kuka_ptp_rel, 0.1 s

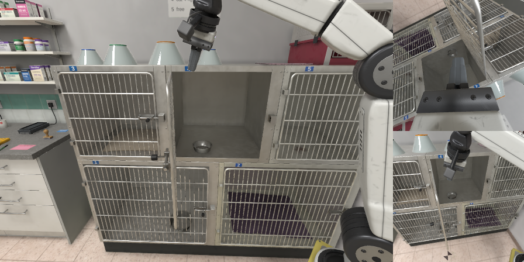R joints -12 6 58 -8 92 -113, 541 68 1473, 41 -5 -91, 76 56 32, 0. Camera 176 415 1485, 66 -65 -37, -70 -71 0

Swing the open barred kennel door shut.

PTP_REL {A1 -1.33, A2 4.38, A3 -6.00, A4 0.37, A5 1.55, A6 5.26}
